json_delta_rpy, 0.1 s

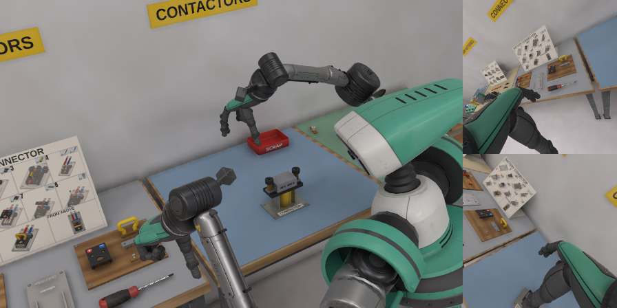R 525 20 325, 0 0 -100, 100 -7 0, 94, tips 15 -8 124, 23 98 125, 6 102 125, -10 40 66, -21 39 59. L 391 445 300, 0 0 -100, -100 0 0, 96, tips 15 12 123, 23 -106 124, 6 -106 125, -10 -40 66, -21 -39 60. Base. Camera -111 856 896, 54 -67 -51, -81 -58 -9

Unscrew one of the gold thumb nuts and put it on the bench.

{"right": {"position": {"x": -3.9, "y": -19.2, "z": -12.2}, "rotation": {"roll": 0.0, "pitch": 0.0, "yaw": -5.0}, "grip": 0.75, "thumb": {"thumb_x": 0.0, "thumb_y": 3.3, "thumb_z": -0.1}, "index": {"index_x": 0.9, "index_y": -3.2, "index_z": -0.3}, "middle": {"middle_x": 0.0, "middle_y": -3.3, "middle_z": 0.0}}}
